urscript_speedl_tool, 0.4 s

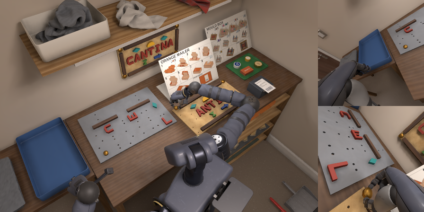R 76 1195 1001, 0 100 -1, -91 1 41, 12, tips 15 27 124, 15 65 125, 7 45 62, -10 43 56, -22 41 51. L -325 994 385, 0 100 0, 74 0 -67, 96, tips 15 12 123, 21 -106 124, 4 -106 125, -13 -107 122, -28 -104 102. Base. Camera 1246, -2 76 65, 100 3 0

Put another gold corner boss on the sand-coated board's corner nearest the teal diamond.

speedl(in_tool([-0.001, 0.002, 0.036, 0.00, 0.00, 0.00]), a=5) # right
rq_move(255) # right
set_thumb([0.000, 0.000, 0.000]) # right
set_index([0.000, 0.000, 0.000]) # right
set_middle([0.000, 0.000, 0.000]) # right
set_ring([0.000, 0.000, 0.000]) # right
set_little([0.000, 0.000, 0.000]) # right
speedl(in_tool([0.000, 0.000, 0.000, 0.00, 0.00, 0.00]), a=5) # left
rq_move(0) # left
set_thumb([0.000, 0.000, 0.000]) # left
set_index([0.000, 0.000, 0.000]) # left
set_middle([0.000, 0.000, 0.000]) # left
set_ring([0.000, 0.000, 0.000]) # left
set_little([0.000, 0.000, 0.000]) # left
set_base([0.000, 0.000, 0.000])
